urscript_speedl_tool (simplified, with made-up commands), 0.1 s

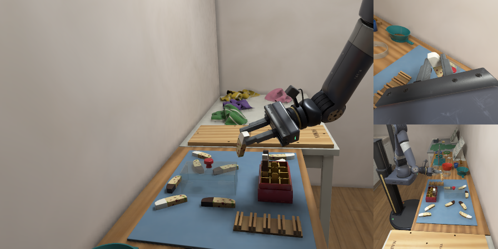R 140 252 734, -96 27 -6, -21 -56 80, 26. Base. Camera 463, -2 27 96, 100 8 0

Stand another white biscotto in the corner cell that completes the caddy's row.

speedl(in_tool([-0.061, 0.035, -0.121, -0.63, -0.25, 1.48]), a=5)
rq_move(199)
set_base([0.000, 0.000, 0.00])
